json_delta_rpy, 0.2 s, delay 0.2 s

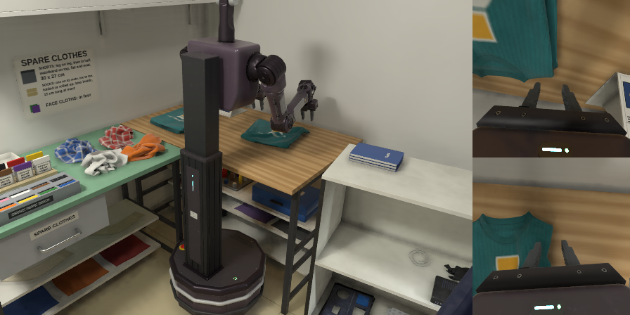R 622 -118 912, 34 5 -94, 17 -98 1, 41. L 582 200 911, 34 5 -94, -17 98 -1, 43. Base. Camera -1253 -1132 1661, 70 57 -43, 64 -77 2

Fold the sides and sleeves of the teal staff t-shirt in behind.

{"right": {"position": {"x": 7.2, "y": 2.1, "z": -10.0}, "rotation": {"roll": 0.5, "pitch": -0.5, "yaw": -1.0}}, "left": {"position": {"x": 6.1, "y": 0.2, "z": -10.2}, "rotation": {"roll": -0.5, "pitch": 0.1, "yaw": 0.5}}}
